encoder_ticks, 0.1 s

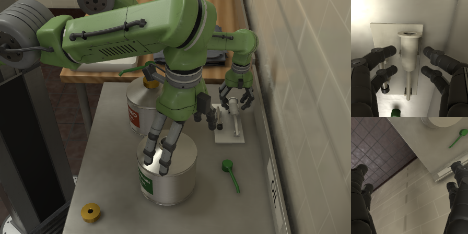R joints -22 54 46 12 123 144 54, 635 22 415, 0 0 -100, 0 100 0, 126, tips 18 -74 147, 18 74 147, -18 74 147, -18 -74 147. L joints 43 29 9 47 32 -103 -152, 455 552 58, -1 0 -100, 78 63 -1, 41, tips 18 29 147, 18 -29 146, -18 -29 146, -18 29 147. Torso joints 825. Base. Camera 939 -363 938, -47 56 -68, 77 64 0
1803,2657,2566,2185,3445,3689,2667,126,18,-74,147,18,74,147,-18,74,147,-18,-74,147,2542,2379,2146,2587,2414,875,316,41,18,29,147,18,-29,146,-18,-29,146,-18,29,147,825,0,0,2048

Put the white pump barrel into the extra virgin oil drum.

1803,2658,2564,2185,3445,3689,2667,126,18,-74,147,18,74,147,-18,74,147,-18,-74,147,2541,2401,2116,2557,2389,931,292,41,18,29,147,18,-29,147,-18,-29,147,-18,29,147,825,0,0,2048
